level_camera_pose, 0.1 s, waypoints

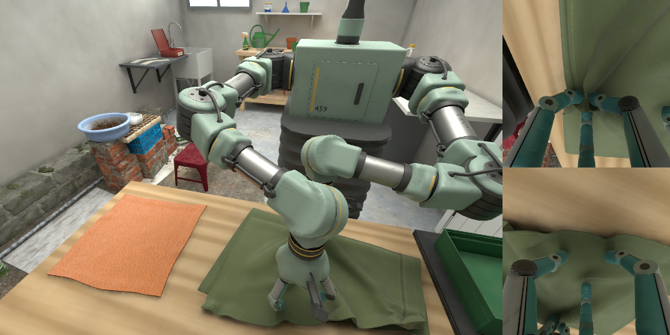R 94 479 245, 0 100 0, -91 0 42, 63, tips 0 -40 147, 34 20 147, -34 20 147. L 154 482 405, 1 100 1, 17 0 -98, 7, tips 0 12 144, 11 -4 144, -9 -4 144. Base. Camera 1358, 0 57 82, 100 -1 0
R524620311500600500409500542063t500500500i500500500m500500500 L539620351501600501517500402007t500500500i500500500m500500500 B500500500

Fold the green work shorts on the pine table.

R524620311500600500409500541064 L539620351501600501517500402028t500475483i467518469m532518471
